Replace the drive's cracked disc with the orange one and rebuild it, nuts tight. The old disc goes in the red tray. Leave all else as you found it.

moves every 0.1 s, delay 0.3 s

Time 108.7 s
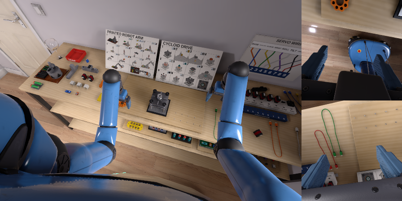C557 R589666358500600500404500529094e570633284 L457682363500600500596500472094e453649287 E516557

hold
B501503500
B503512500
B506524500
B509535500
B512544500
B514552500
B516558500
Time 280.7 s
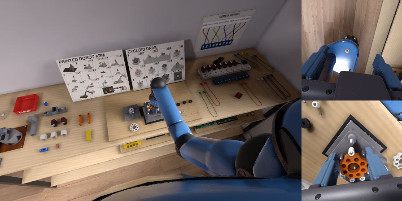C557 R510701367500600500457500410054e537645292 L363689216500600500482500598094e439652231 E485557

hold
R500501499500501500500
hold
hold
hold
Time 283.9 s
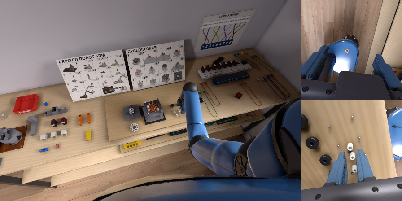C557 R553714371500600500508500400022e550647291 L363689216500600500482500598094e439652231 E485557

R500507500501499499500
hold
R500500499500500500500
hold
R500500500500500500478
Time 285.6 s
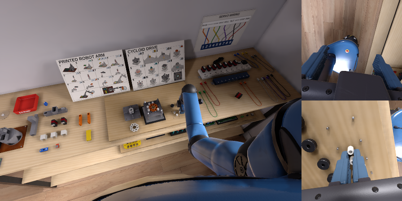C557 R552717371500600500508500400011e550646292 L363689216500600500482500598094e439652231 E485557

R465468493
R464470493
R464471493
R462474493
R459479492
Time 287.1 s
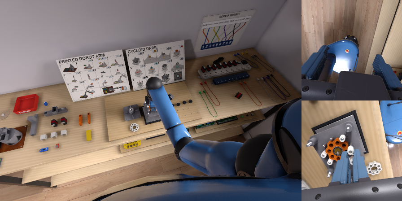C557 R505693362501600500508500400011e536646289 L363689216500600500482500598094e439652231 E485557

R500501501
R500503501
R500505500
R500506500
R500505500
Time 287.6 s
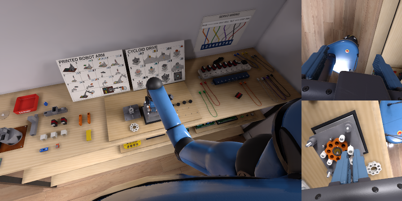C557 R505694362500600500508500400011e536646289 L363689216500600500482500598094e439652231 E485557

R500505500
R500505500
R500506500
R500506500
R500506500
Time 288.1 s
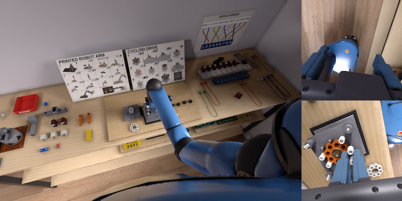C557 R505696362501600500508500400011e536646289 L363689216500600500482500598094e439652231 E485557

R500505500
R500503500
hold
hold
R500500500500500500510
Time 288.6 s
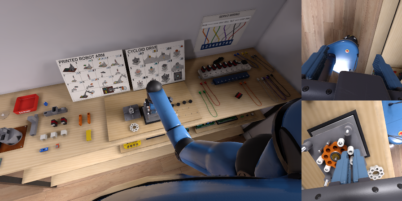C557 R505700362500600500508500400011e536647288 L363689216500600500482500598094e439652231 E485557

R500500500500500500504
hold
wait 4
R500496500
R501491500500501500500
R509484501500509500500
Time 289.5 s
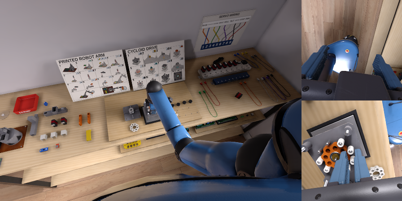C557 R505700362500600500508500400015e536647288 L363689216500600500482500598094e439652231 E485557

R522477503500519500507
R535482506500525500500
R544494508500527500500
R546507508500527500500
R543517507500527500500
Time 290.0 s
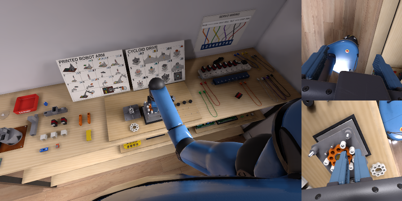C557 R509693362500600500494500400015e538647289 L363689216500600500482500598094e439652231 E485557

R538526506500527500500
R534533506500527500500
R528537505500527500500
R521537503500527499500
R513526502501519499500
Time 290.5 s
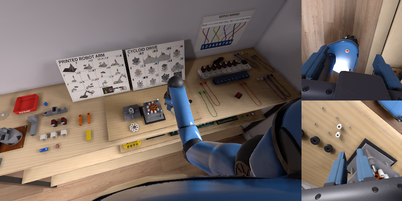C557 R532698366500600500445500417022e545648288 L363689216500600500482500598094e439652231 E485557

R505510501
hold
hold
R499505499500500500500
R500510499
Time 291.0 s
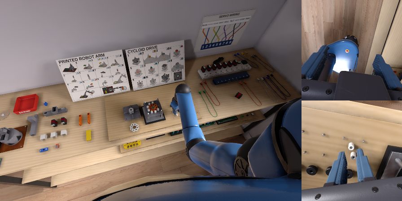C557 R542714368500600500418500443022e547648288 L363689216500600500482500598094e439652231 E485557

R500510499
R500508500
R500505500
R500501500500500500500
hold
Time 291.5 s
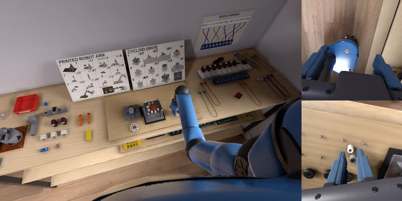C557 R542717368500600500418500443022e547648288 L363689216500600500482500598094e439652231 E485557

R500499500500500500478
hold
hold
R500500500
hold
hold
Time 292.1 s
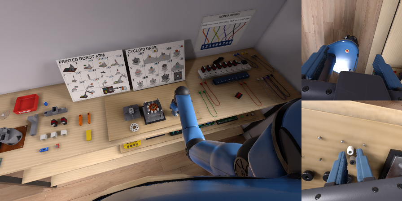C557 R542718368500600500418500443014e547647289 L363689216500600500482500598094e439652231 E485557

R500494500
R498487500
R487475502
R476466505
R468463507
R464466507
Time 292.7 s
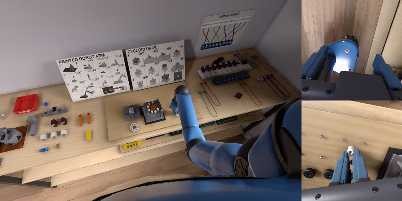C557 R542715368500600500418500443011e547648288 L363689216500600500482500598094e439652231 E485557

R462469508
R461473508
R462485508
R466497507
R480501504
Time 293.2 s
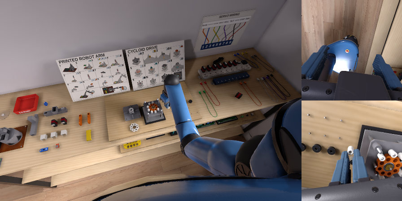C557 R525697371500600500418501443011e542645293 L363689216500600500482500598094e439652231 E485557

R494501501
hold
hold
hold
hold
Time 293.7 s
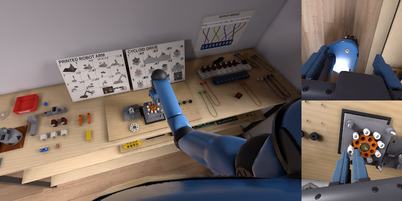C557 R511693374500600500418500443011e536642299 L363689216500600500482500598094e439652231 E485557

hold
R500501500
R500503500
R500505500
R500505500
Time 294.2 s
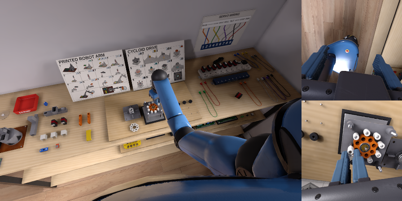C557 R511693374500600500418500443011e536642298 L363689216500600500482500598094e439652231 E485557

R500505500
R500505500
R500506500
R500506500
R500505500
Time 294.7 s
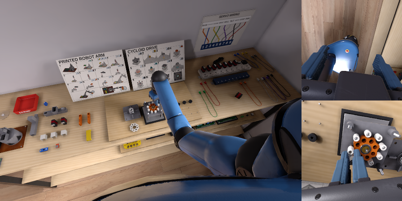C557 R511696374500600500418500443011e536642298 L363689216500600500482500598094e439652231 E485557

R500505500
R500505500
R500504500
hold
hold
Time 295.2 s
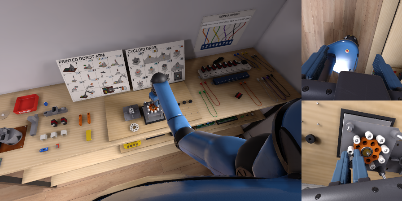C557 R511699374500600500418500443011e536643298 L363689216500600500482500598094e439652231 E485557

hold
R500500500500500500510
R500500500500500500504
hold
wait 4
R500491500
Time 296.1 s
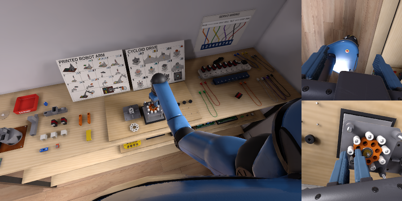C557 R511700374500600500418500443015e536643298 L363689216500600500482500598094e439652231 E485557

R499478500
R487477499500503500500
R471484497500507500529
R460493495499509500500
R455499495499509500500
R455503495500509500500
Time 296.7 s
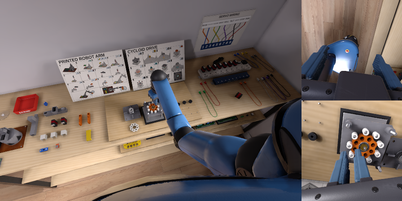C557 R508693374500600500417500445015e535642299 L363689216500600500482500598094e439652231 E485557

R456506495500509500500
R458512495500509501500
R461518495500509501500
R467525496500508500500
R475530497501508500500
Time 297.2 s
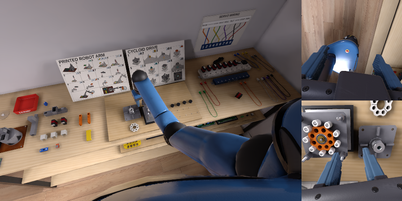C557 R485693371501600500408501460044e525637302 L363689216500600500482500598094e439652231 E485557

R485522498501506501500
R495509500
R500501500
hold
hold
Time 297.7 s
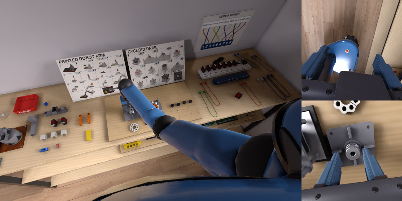C557 R469706369501600500403501474044e515631306 L363689216500600500482500598094e439652231 E485557

hold
R500504500
R500508500
R500511500
R501512500
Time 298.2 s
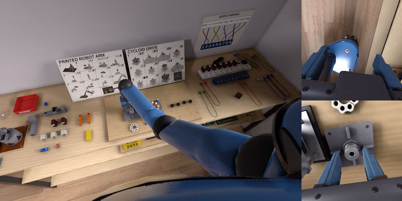C557 R468706370500600500403500474044e515631306 L363689216500600500482500598094e439652231 E485557

R501508500
R500502500
hold
R500499500500501500460
R500500500500501500460
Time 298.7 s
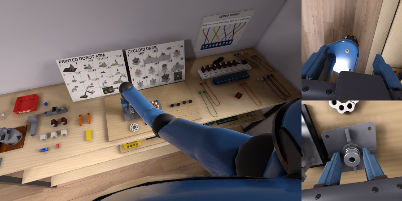C557 R469711369500600500403500474044e514630307 L363689216500600500482500598094e439652231 E485557

R500500500500500500460
hold
R500499500500500500462
hold
hold
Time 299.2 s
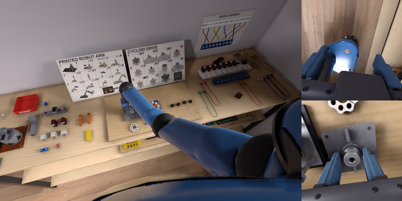C557 R469711370500600500403500475038e514630308 L363689216500600500482500598094e439652231 E485557

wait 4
R500494500
R501485500
R505470500
R510457499
R514451499
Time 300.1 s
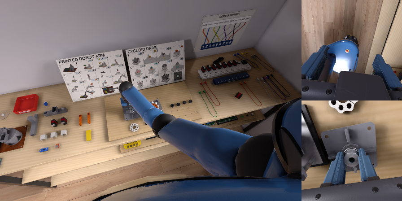C557 R469709369500600500403500475029e514630307 L363689216500600500482500598094e439652231 E485557

R519453500
R531463500
R543475500
R550488501
R551498501
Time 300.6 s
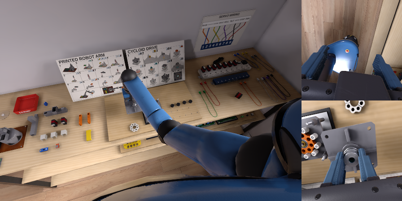C557 R476686370499600501403500475029e520635303 L363689216500600500482500598094e439652231 E485557

R545510500
R535517499
R519513499
R505504500
hold
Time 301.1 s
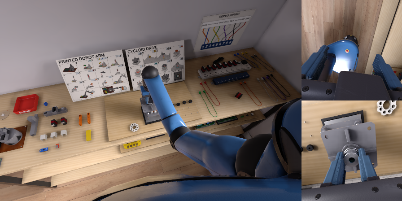C557 R501685370500600500403500475029e531642298 L363689216500600500482500598094e439652231 E485557

hold
hold
hold
hold
R501502500
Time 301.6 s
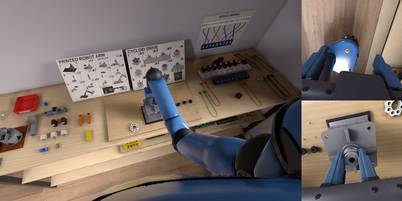C557 R504687370500600500403500475029e534643297 L363689216500600500482500598094e439652231 E485557

R501504500
R500505499
R500505499
R500505500500499500500
R501505500
